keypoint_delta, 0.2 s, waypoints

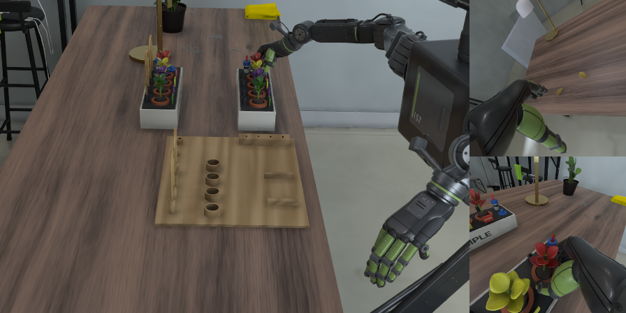R 100 917 2217, -46 86 -22, -41 1 91, 28, tips 15 17 125, 15 77 126, 6 43 74, -10 40 65, -22 40 58. L 302 749 980, -1 100 0, 87 1 49, 96, tips 15 12 123, 21 -106 124, 4 -106 125, -13 -107 122, -28 -104 102. Base. Camera 1008, 1 49 87, 100 -3 0

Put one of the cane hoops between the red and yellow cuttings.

R505497500511500476488501526t500480500i500520500m500501500r500500501l501499501 L499501499501499499500499501 B500499500
